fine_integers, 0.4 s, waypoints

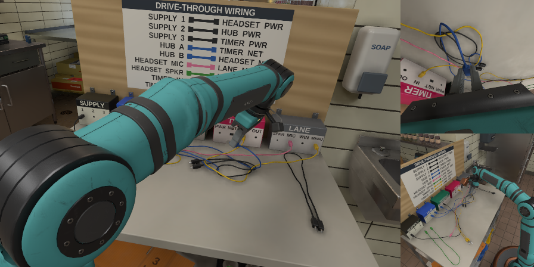R 641 -440 114, 23 26 -94, -75 66 0, 15. Base. Camera -28 -227 490, 88 -14 -46, -12 -99 6
64056,-44040,11389,-11540,25646,2126,1475,0,0,0

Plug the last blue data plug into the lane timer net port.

69353,-45024,11309,-4479,27171,763,0,-6,6,0
